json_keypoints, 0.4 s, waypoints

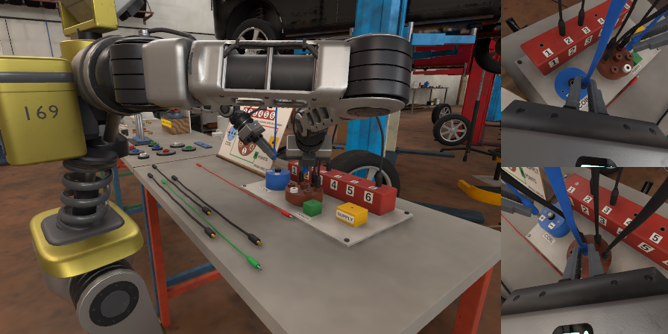R 512 -156 124, 53 46 -71, 66 -75 0, 14. L 536 2 129, 36 -60 -71, -86 -51 0, 14. Base. Camera -126 -638 355, 64 72 -28, 75 -67 -1
{"right": {"points": [448.4, -211.4, 209.1, 500.8, -143.4, 123.6, 523.0, -168.7, 123.7]}, "left": {"points": [492.8, 74.2, 214.6, 521.4, -6.8, 129.1, 550.3, 10.5, 129.0]}, "base": [0.0, 0.0, 0.000]}

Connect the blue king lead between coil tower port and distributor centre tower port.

{"right": {"points": [450.6, -209.7, 207.2, 507.4, -146.9, 121.6, 520.6, -162.0, 121.7]}, "left": {"points": [512.2, 76.1, 211.8, 547.3, -1.1, 126.3, 564.5, 9.1, 126.4]}}
